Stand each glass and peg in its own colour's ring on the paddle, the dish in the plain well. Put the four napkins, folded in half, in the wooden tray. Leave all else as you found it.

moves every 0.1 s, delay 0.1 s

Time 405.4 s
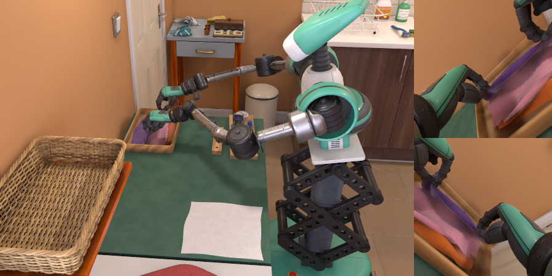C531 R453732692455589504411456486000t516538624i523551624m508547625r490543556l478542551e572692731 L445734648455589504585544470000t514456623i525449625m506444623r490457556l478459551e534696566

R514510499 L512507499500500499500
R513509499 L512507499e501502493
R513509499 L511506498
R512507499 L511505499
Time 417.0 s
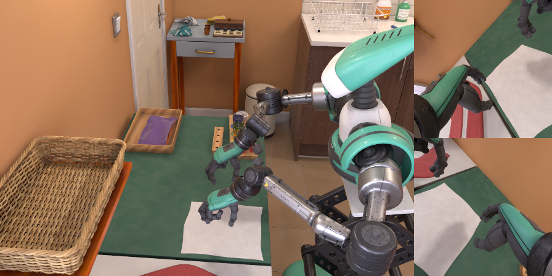C531 R518719544500600500401500490051t515514624i524580625m507580625r490540566l478539559e563688629 L513720494500600500596500471052t515487625i524420625m506419626r490460566l479461559e593676423

R501509500 L501509500
R502518500500499499500 L502517500
R502526500 L502525500
R503531500 L503529499
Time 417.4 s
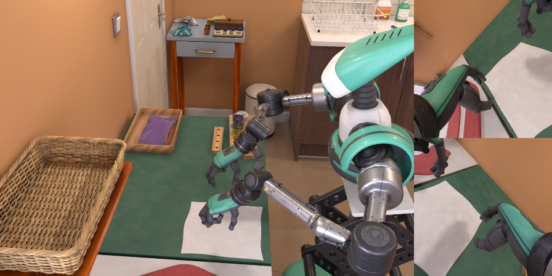C531 R518725544501600500401501489051t515514624i524580625m507580625r490540566l478539559e564689629 L514725494500600500596500471052t515487625i524420625m506419626r490460566l479461559e593676423

R503531500e505511503 L503531499
R504532500e505510503 L503531499
R503532501 L502531500
R503528501 L502527500500500499500
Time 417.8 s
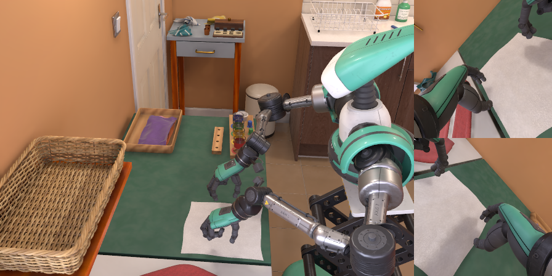C531 R520738544501600500401501489051t515514624i524580625m507580625r490540566l478539559e566694630 L515738494500600500596500471052t515487625i524420625m506419626r490460566l479461559e594679423

R502521500 L502521500
R502513499 L502513500
R501506499
L500501500
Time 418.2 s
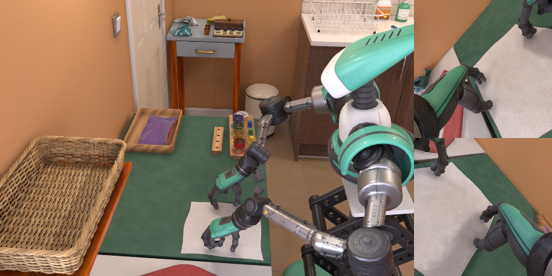C531 R521746544501600500401501489051t515514624i524580625m507580625r490540566l478539559e568699630 L515746494501600500596499471052t515487625i524420625m506419626r490460566l479461559e594681424

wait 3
R500500500
R500502500 L500501500
R500503500 L500503500
R501503500 L501504500
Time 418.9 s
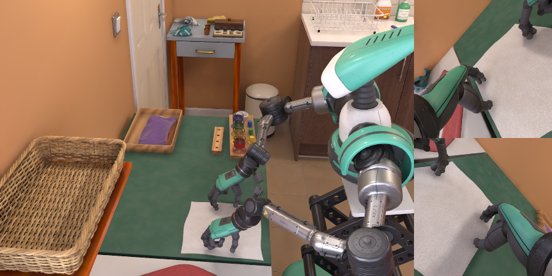C531 R520747544501600500401501489051t515514624i524580625m507580625r490540566l478539559e568699630 L515746494501600500596499471052t515487625i524420625m506419626r490460566l479461559e594681424

R501503500 L501503500
R500503501 L500502500
R500504501t501499500 L500503500
R500504500500500499500m499501501
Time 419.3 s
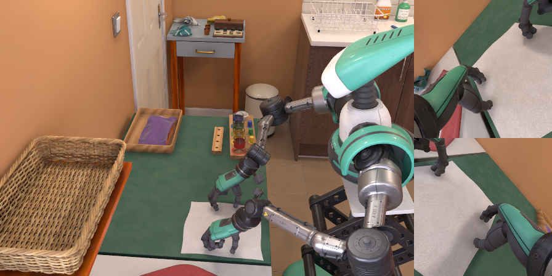C531 R520747544500600500401500489051t515514624i524580625m507580625r490540566l478539559e569699630 L515747494501600500596499471052t515487625i524420625m506420625r490460566l479461559e594682424

hold
L500503500
Rt501499501i500501501
hold
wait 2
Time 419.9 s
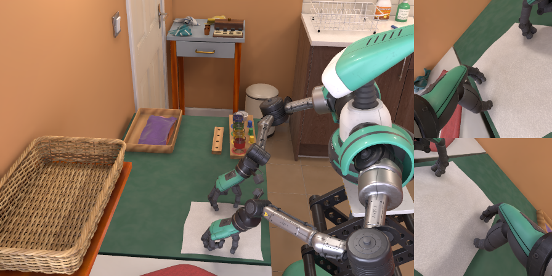C531 R520747544501600500401501489051t514514625i523580626m506580625r490540566l478539559e569699630 L515747494501600500596499471052t515487624i524420625m506420625r490460566l479461559e594682424

R500504501t501505500i500494500m500495501 Lt500493500i500505500m500505500
Rt501511500i500489500m500489500 L501503500500500500500t500487500i500511500m500511500
R501504501500500500500t501512500i500488500m500488500 Li500512500m500512500
R501504501t500503499i500498499m500496499 Lt500497500i499500500m500501500
Rt500508499i500497499m500495499r500500498l501500498 Lt501490499i500501500m500500499r500499499l500500499
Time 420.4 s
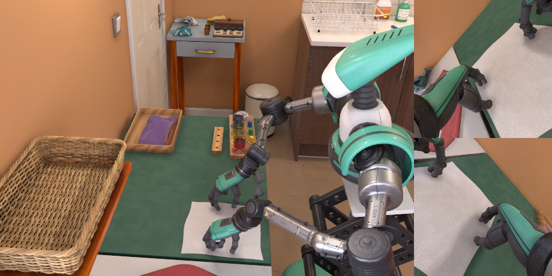C531 R520747544500600500401500488038t515520625i523570626m506574626r490540566l478539559e569699630 L516747494501600500596499471040t514484625i524429625m506428625r490460566l479461559e594682424

Rt500508498i500497499m500497499r500500497 Lt501490498i500502499m500501499r500500497l501500497
R499503500t500508499l501500497
Rr500500497 Lm500502500r500500497
Rr500500497l500500498 L498503500r500500497l500500498
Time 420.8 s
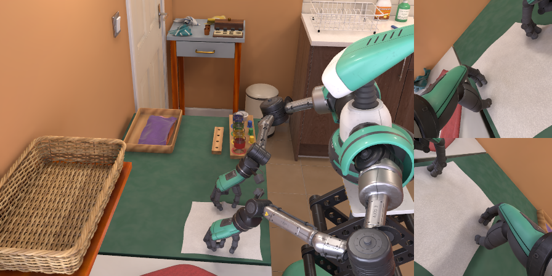C531 R521747544501600500401501488030t515523624i523567625m506569625r490540563l479540557e569699630 L516747494501600500596499471036t514482624i524431625m506429624r490460563l479461557e594682424

Rl500500498
R498503501500500500500r500501498 Lr500499498l500499498
R498503501500500499500t501506499i500499500m500499500l500501498 L498503500500500499500
Lr500499499l500499499
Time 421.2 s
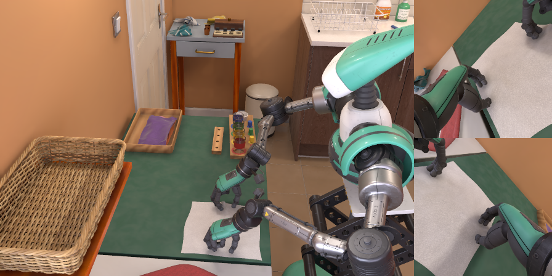C531 R521747544501600500401501488029t515523624i523566625m506568625r490540560l479540555e569699630 L516747494501600499596499471034t514480624i524432624m506430624r490460560l479461555e594682424

R498504500r499501499 L498502500r500499499
Rt500504499 Lt501496500
Li500500501m500500501
Rt500503500
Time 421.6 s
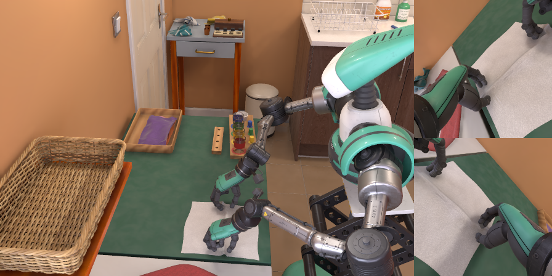C531 R521747544502600499401501488023t515528623i523565624m506566624r490542559l479541553e569699630 L516747494502600500596498471028t515475624i524433624m506431624r490458559l478460554e593682424

Rt500502500i500500501m500500501 Lt500496500i500501501
Li500501500m500501500
Rt500502500i500499500m500499500 L500503499500500500500t500497500i500501500m500502500
Rt500501500 Lt500497500i500502500
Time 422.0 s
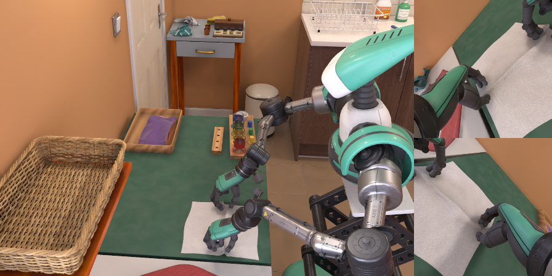C531 R521747544501600499401501488019t515530623i523564625m506565625r490542559l479541553e569699630 L515747494501600500596499471023t515471624i524434625m506432625r490458559l478460554e593682424

Rr500500501l500500501 Lm500502500
Rt500499501
Rt500498501i500500501m500501501r500499502l500499502 Lt500498500i500502500
Rr500499502l501499502 Lt500499500r500500501l500500501
Rm500500501r500499503l501499502 Lr500501502
Rl501500502 Lt499500500r500501503l501501502
Ll501501502
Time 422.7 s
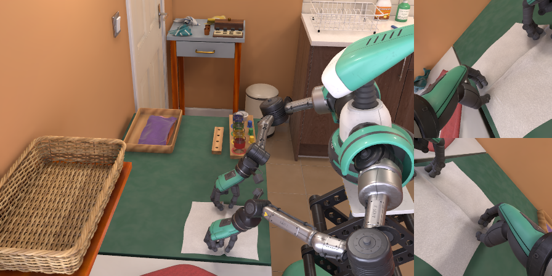C531 R520747544501600499401501488019t516530624i523563625m506565625r490540562l479539556e569699630 L515747494501600500596499471021t516470624i524435625m506435624r490459560l478460555e594682424

Rt500503500i500498500m500498500 Lt500497499i500503499m500502500
Rt500504499r500501498l500500499 Lt500496499i499504499r500499499l500500499
Ri500497499m500497499l500500498 Lr500499498l500499498
Rt500504499r500500497
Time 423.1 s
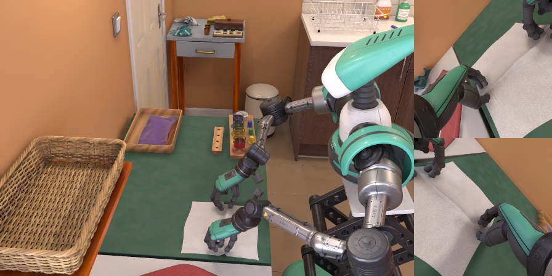C531 R520747544501600499401501488016t516533624i523563625m506564625r490541562l479540557e569699630 L515747494501600500596499471018t516469624i524435625m506436624r490459562l479460556e594682424

Rr500501497l500501498 Lr499500498
L501503499l500500499
Lt500499500
Rl501500499 Lm500501500
Lt500499500r500499499
Li500504500
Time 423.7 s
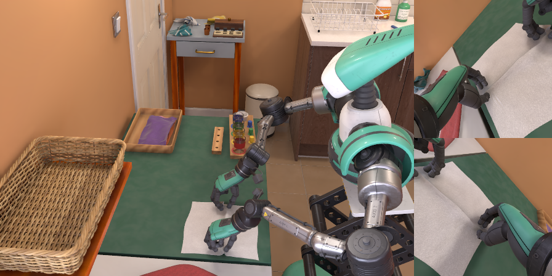C531 R520747544501600499401501489012t516535623i524562625m506562624r490542559l479541554e569699630 L515747494501600500596499471015t516467623i523436625m506437624r490458559l478460554e594682424

Lt500498500
R501503500501500500500 L501504499
Li500504499m500501500
R502504500 Lt500498499i499504499
Lm500502500
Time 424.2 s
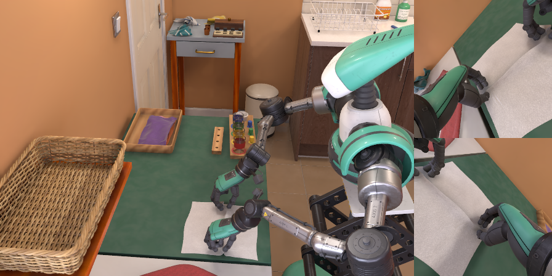C531 R520747544500600500401500489012t516535623i524562625m506562624r490542559l479541554e569699630 L515747494501600500596500471012t516465623i524437625m506438624r490458559l478460554e594682424

hold
Li500504499
hold
hold
L502503499
hold
L502504499500500500500
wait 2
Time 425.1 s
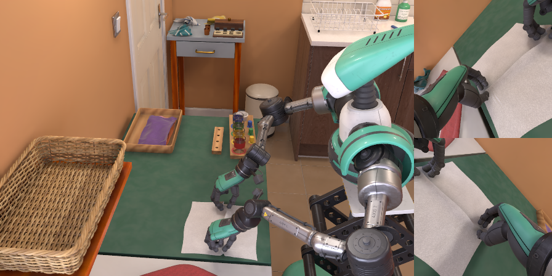C531 R520747544500600500401500489012t516535623i524562625m506562624r490542559l479541554e569700630 L515747494500600500596500471010t516464623i524437625m506440624r490458559l478460554e594682424

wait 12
Rt500502500i499496500m500499500 L502503500t500498500i499505499
R501503501t500503499m500498500r500501498l500501499 Lt500497499i499506499m500501499r500500499l500499499
Rt500504499i499495499l500501498 Lr500499498l500499498
Rt500504499m500497500r500501498 Lt500497500m500502500
Ri500495499 L502502499m500501500r500499498
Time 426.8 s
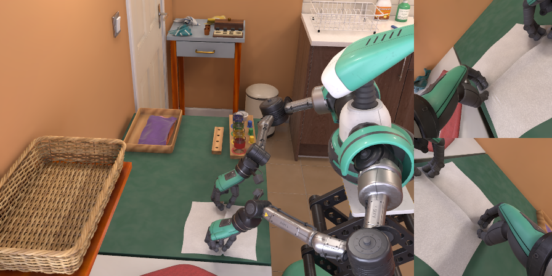C531 R520747544500600500401500489008t516538622i523562625m506560624r490543558l479541553e569699630 L515747494500600501596501471007t516461622i524438625m506440624r490458558l478459553e594682424

Rr500500499l500500499 Lt500499500i499506499
Ri499495499 Lt500498500i499506499m500502500l500499499
R502503500t500502500i499495499m500498500 Li499506499
hold
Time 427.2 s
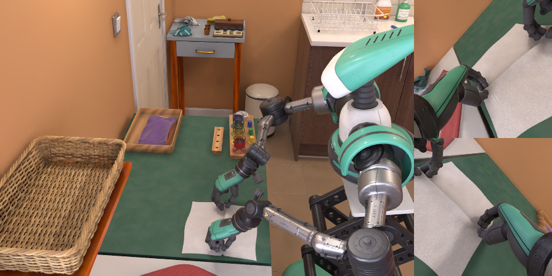C531 R520747544500600500401500489004t516540622i524560625m506558624r490543556l478542551e569699630 L515747494500600501596500471003t516459622i523440625m506442624r490457556l478458551e594682424

Ri499494499 Lt500498499i499506498m500502499
Rm500498499
Rt500502499i499494498
Ri499494498m500498499 Lt500499500i500504499m500501500
Rt500502500 L501502499
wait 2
Ri500495499 Lt500498500i499504499
hold
Rt500502499m500498500 Lm500501500
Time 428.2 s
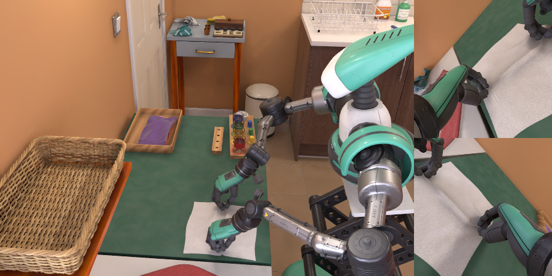C531 R520747544500600500401500489000t516543622i524557625m506556624r490543556l478541551e569699630 L515747494500600501596500471000t516457622i524443625m506444624r490457556l478458551e594682424

Ri499495499 Li499505499m500502500
Lt500498499
hold
R502503500 Lt500497499m500502499
Rm500498499
hold
hold
Rt500502500 Li499505498
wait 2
Ri499495498
Rt500505498i499493498m500497499 Lt500494498i499506498m500503499
Rt501509496i498491497m499495498 Lt501489496i499509497m500505498
Rt501510496 L501502499
Lm499505498
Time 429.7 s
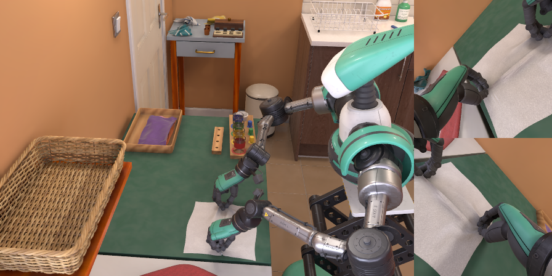C531 R520747544500600500401500489000t516545622i524556625m506552623r490543556l478541551e569699630 L515747494500600501596500471000t516457622i524444625m506446624r490457556l478458551e594682424

Ri498491497m500497499
Lt500489496m499505498
hold
Ri499490496
Li498509497
R502502501m500497499 Lm500505497
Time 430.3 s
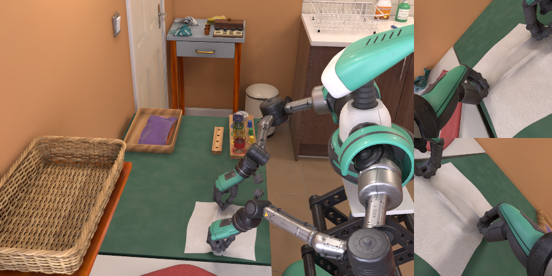C531 R520747544500600500401500489000t517549621i523554625m506551623r490543556l478541551e569699630 L515747494500600500596500471000t516457623i524445625m506446624r490457556l478458551e594682424

hold
R501502500t500506498
Ri497492497 Lm500506498
R501501500 L500501500
R501500500m500497498 L500500500
R500497500i498491497 L500497499t501488495
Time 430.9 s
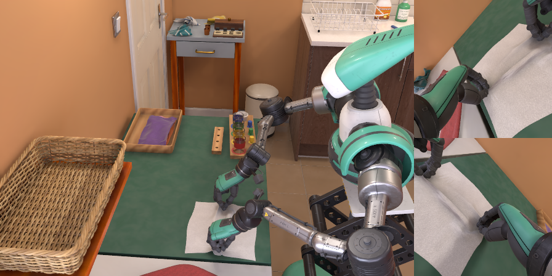C531 R521747544501600500401501489000t516549621i524554625m506550623r490543556l478541551e569699630 L515747494500600500596500471000t516457623i524446625m506447624r490457556l478458551e594682424

R500495500 L500494499
R500492500t501507497 L500492500
R500491500m500497499 L500491501
R500491500 L500491501
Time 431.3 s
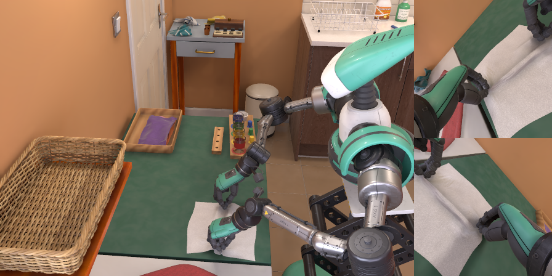C531 R521745544501600500401501489000t516549621i524553625m506550623r490543556l478541551e568699630 L515745494501600500596499471000t516457623i524446625m506447624r490457556l478458551e594681424

R501491499m500497499 L500491500
R501491499 L501492500
R500492500 L501492500
L500495501
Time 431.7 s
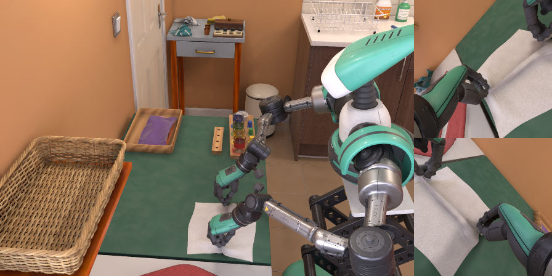C531 R521742544501600500401501489000t516549621i525553625m506549623r490543556l478541551e568698630 L515742494501600500596499471000t516457623i524446625m506447624r490457556l478458551e594680423

R500498500
hold
Rt500504498i497493497m500498499r499501499l500501499
Rt499496501i499497499m500502501r499501498l500501498
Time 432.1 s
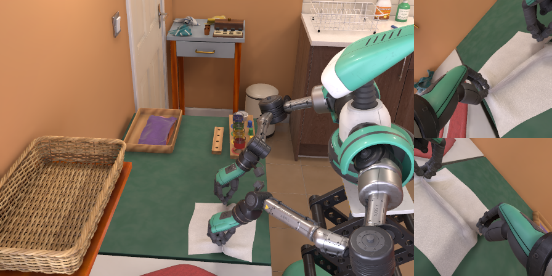C531 R520740544501600500401501489000t516549621i524553625m506549623r490543556l478542551e568697630 L515740495501600500596499471000t516457623i524446625m506447624r490457556l478458551e594680423

Rt499493502i500499500m500505502r500500499l500500499
R501499498t498485503i501507501m500512503r500498503l501498503
R501499495t498476503i500516501m500517502r500497507l501497507
R501499494t499477502i501518500m500519501r500498506l501498509
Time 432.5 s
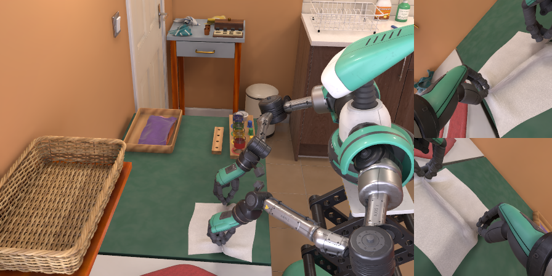C531 R521740543501600500401501489003t515539623i525557626m506557625r490542557l478541552e567697629 L515740495501600500596499471000t516457623i524446625m506447624r490457556l478458551e594680423

R501499494i499513499
R501499494r500500502
R501499496500501500500r500500502
Rr500500502
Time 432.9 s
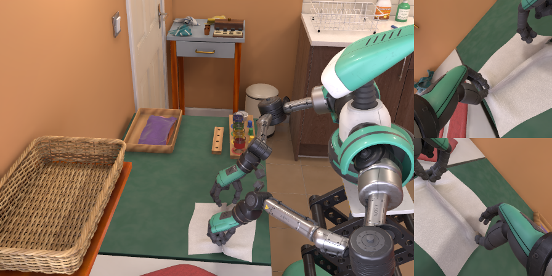C531 R521740540501600500401501489036t515521624i524573625m506573626r490540562l479539559e567697627 L515740495501600500596499471000t516457623i524446625m506447624r490457556l478458551e594680423

Ri500499500r500500502
Rt500501500r500500502
Rr500500502
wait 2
R500502499
R500504499
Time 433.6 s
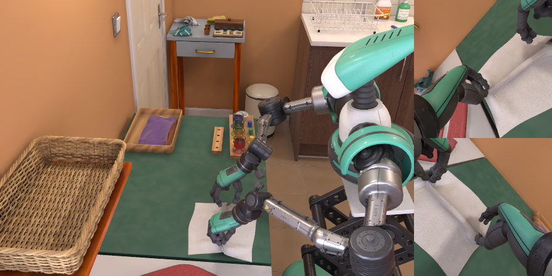C531 R521740540501600500401501489036t515521624i524572625m506573626r490540566l479539559e566698627 L515740495501600500596499471000t516457623i524446625m506447624r490457556l478458551e594680423

R501506499
R501508499
R501509498500500501500
R501509498
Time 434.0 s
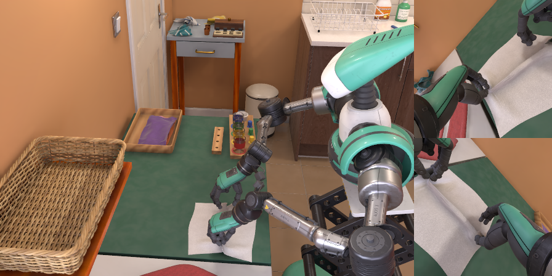C531 R521742540501600500401501489036t515521624i524572625m506573626r490540566l479539559e567699626 L515740495501600500596499471000t516457623i524446625m506447624r490457556l478458551e594680423

R500507499
R500506499
hold
hold
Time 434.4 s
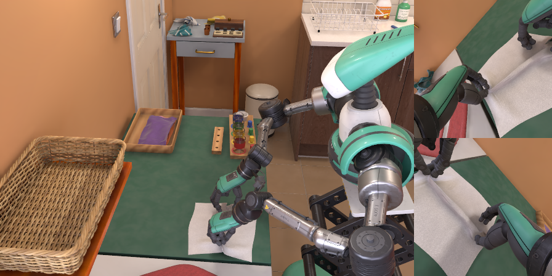C531 R521746539500600500401500489036t515522624i524572625m506573626r490540566l479539559e567700626 L515740495501600500596499471000t516457623i524446625m506447624r490457556l478458551e594680423

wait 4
R500501500
R500502500
R501503500
R500503500
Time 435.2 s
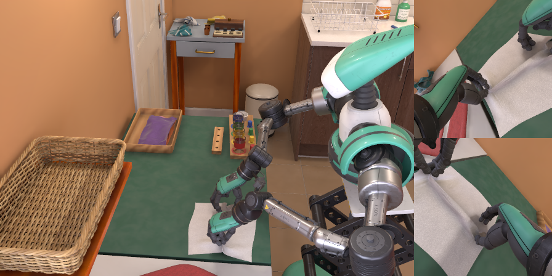C531 R521746539500600500401500489036t515522624i524572625m506573626r490540566l479539559e567700625 L515740495501600500596499471000t516457623i524446625m506447624r490457556l478458551e594680423

R500502500
R500502500
R501503500
hold
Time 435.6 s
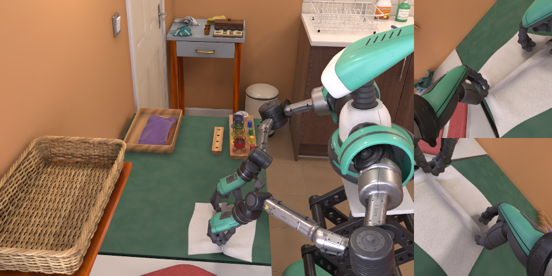C531 R521747539500600500401500489036t515521624i524572625m506572625r490540566l479539559e568701625 L515740495501600500596499471000t516457623i524446625m506447624r490457556l478458551e594680423

Ri500501500m501500500
hold
hold
Rt500499501
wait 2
Rt501499500
R500503501t501498500
Rt501505500i500495500m499495500
R500502500500500499500t500505500
